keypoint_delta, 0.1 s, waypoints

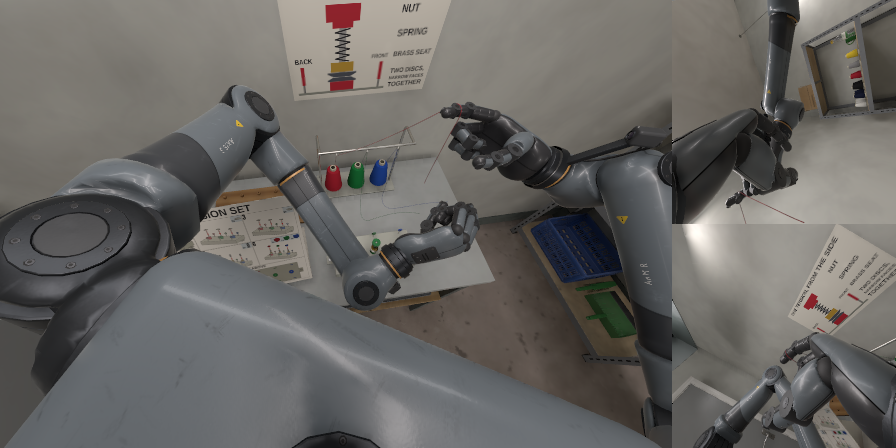R 181 230 261, -93 -20 -32, -32 0 95, 50, tips 17 1 124, 28 91 125, 6 44 75, -13 40 67. L 219 358 224, 46 1 89, -70 61 36, 13, tips 17 -26 124, 25 -67 125, 6 -44 75, -13 -40 66. Base. Head 22 62. Camera 741, 0 88 47, 100 0 0

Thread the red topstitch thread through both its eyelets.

R499500501499500500499500500t500501500i500500500m500500500r500500499 L474492509516499492507503493t500500500i500500500m500500500r500500500 B500500500
